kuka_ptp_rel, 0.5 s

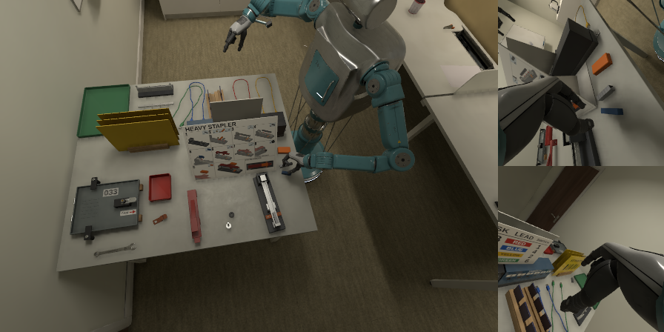R joints 43 60 -18 132 54 -71 32, 481 -246 1202, 40 14 -91, 85 31 42, 56, tips 15 -2 125, 15 96 125, 6 43 74. L joints 11 65 -26 112 81 -44 -69, 422 298 929, 42 7 -90, -16 99 0, 16, tips 15 -25 124, 16 -68 125, 7 -44 75. Torso joints 389. Base. Camera 829 637 1966, -21 -37 -91, -91 41 5

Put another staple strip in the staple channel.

R: GRIP(56.0)
L: PTP_REL {A1 0.62, A2 -2.11, A3 -3.16, A4 1.31, A5 4.79, A6 -4.62, A7 -13.28}
L: GRIP(15.3)
